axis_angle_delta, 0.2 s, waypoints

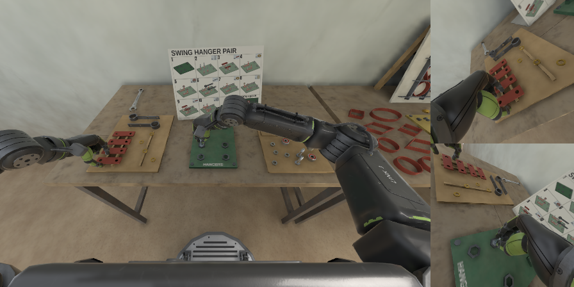R 471 52 42, 1 8 -100, 71 70 6, 0, tips 16 42 124, 25 57 126, 6 48 124, -10 42 58, -22 41 53. L 389 401 37, 3 1 -100, -100 0 -3, 21, tips 15 -21 124, 15 -72 126, 6 -43 75, -10 -40 66, -22 -39 60. Base. Head 0 50. Camera 98 2 462, 64 0 -77, 0 -100 0

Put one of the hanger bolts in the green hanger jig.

right position: 0.0 0.0 -0.1; gripper: 0.4; thumb: 0.0 -0.7 0.0; index: -0.1 0.3 -0.1; middle: 0.1 1.1 0.1; ring: 0.0 0.0 0.4; little: 0.0 0.0 0.2
left position: 0.0 0.0 0.0; gripper: 2.1; thumb: 0.0 0.0 0.0; index: 0.0 0.0 0.0; middle: 0.0 0.0 0.0; ring: 0.0 0.0 0.1; little: 0.1 0.0 0.0
base: 0.0 0.0 0.0
